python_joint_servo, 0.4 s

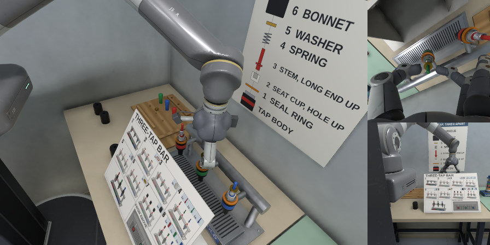R joints -10 56 -45 82 -117 -71 81, 669 -187 215, 0 2 -100, 27 96 2, 30, tips 0 -28 157, 30 118 163, 0 26 160, -30 116 164. Torso joints 886. Camera 473 -584 703, 22 73 -65, 97 -24 6
arm.servo_j([-0.183, 0.976, -0.784, 1.437, -2.040, -1.239, 1.418])
arm.gripper.move(0.030)
arm.move_thumb(0.000, -0.028, 0.157)
arm.move_index(0.030, 0.118, 0.163)
arm.move_middle(0.000, 0.026, 0.160)
arm.move_ring(-0.030, 0.116, 0.164)
torso.move(0.886)

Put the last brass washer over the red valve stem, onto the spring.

arm.servo_j([-0.189, 0.955, -0.794, 1.438, -2.047, -1.261, 1.433])
arm.gripper.move(0.032)
arm.move_thumb(0.000, -0.029, 0.157)
arm.move_index(0.030, 0.124, 0.157)
arm.move_ring(-0.030, 0.124, 0.157)
